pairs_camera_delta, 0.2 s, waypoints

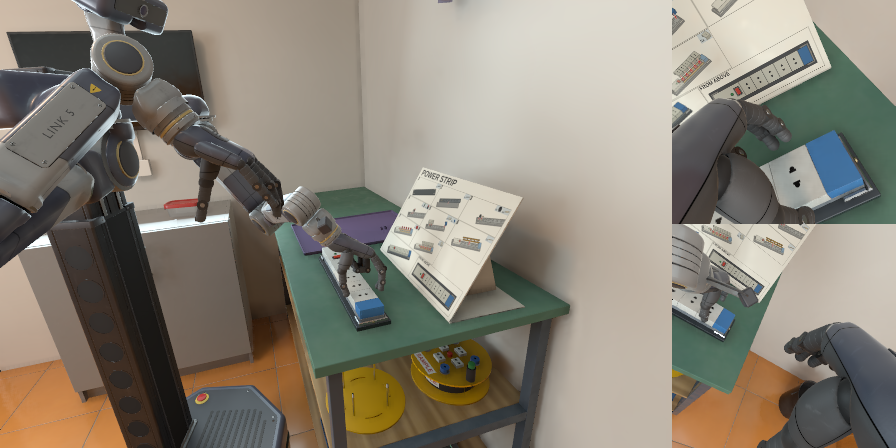R -155 -21 525, 6 94 33, 98 -12 15, 96, tips 15 -12 123, 21 106 124, 4 106 125, -13 107 122, -28 104 102. L 62 148 761, 13 98 12, -96 16 -22, 65, tips 15 -7 124, 24 -87 126, 6 -87 126, -10 -41 64, -22 -40 58. Base. Camera 454, -6 -94 -33

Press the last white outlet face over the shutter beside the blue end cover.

R: position x=+0 y=+0 z=+0 rotation rx=-0.1 ry=+0.0 rz=+0.0 thumb thumb_x=+0 thumb_y=+0 thumb_z=+0 | L: position x=-14 y=-32 z=-14 rotation rx=+0.1 ry=-0.1 rz=+0.1 grip=-1 middle middle_x=+0 middle_y=-1 middle_z=+0 ring ring_x=+0 ring_y=+0 ring_z=+2 little little_x=+0 little_y=+0 little_z=+1 | base forward=+0 left=+0 turn_left=+0.0
